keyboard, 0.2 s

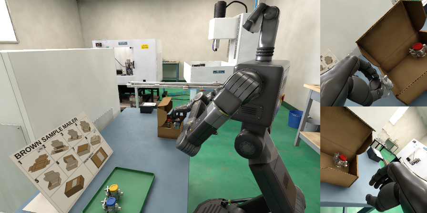R 263 466 1201, -29 94 20, -78 -35 53, 21, tips 15 29 124, 21 64 125, 4 65 126, -13 66 121, -28 67 109. L 101 460 985, -24 97 10, 88 26 -39, 23, tips 17 -26 124, 23 -63 126, 5 -65 125, -10 -43 56, -22 -42 51. Base. Camera 1409, -1 34 94, 100 2 0

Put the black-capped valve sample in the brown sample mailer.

L> d8 w46 x15 thumb -1 0 0
